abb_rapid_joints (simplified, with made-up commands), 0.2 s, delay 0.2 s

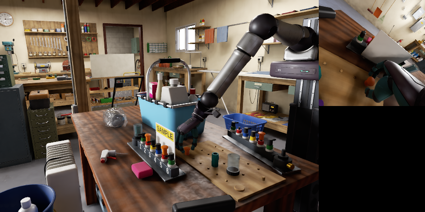R joints -9 84 -26 74 -42 -20 67, 666 -78 38, 0 0 -100, 99 -14 0, 35, tips 15 22 124, 24 72 125, 7 72 125, -10 40 66, -21 39 60. Torso joints 845. Base. Camera 1165 652 435, -44 -87 -22, -89 45 -3
MoveAbsJ [-8.5,84.1,-26.3,74.4,-42.0,-19.8,66.7], v10, fine, tool0;
g_MoveTo 35.2;
Set_thumb [14.6,21.7,124.0];
Set_index [24.0,71.9,125.1];
Set_middle [6.8,71.9,124.8];
Set_ring [-9.7,40.5,66.3];
Set_little [-20.9,39.2,59.6];
Set_torso [845.4];
Set_base [0.0,0.0,0.0];

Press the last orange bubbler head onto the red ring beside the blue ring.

MoveAbsJ [-8.6,85.2,-26.5,73.6,-41.0,-19.9,66.3], v30, fine, tool0;
g_MoveTo 35.6;
Set_thumb [14.6,21.8,124.0];
Set_index [23.9,72.3,125.1];
Set_middle [6.8,72.3,124.9];
Set_little [-21.5,39.3,59.1];
Set_base [-0.1,0.0,0.0];
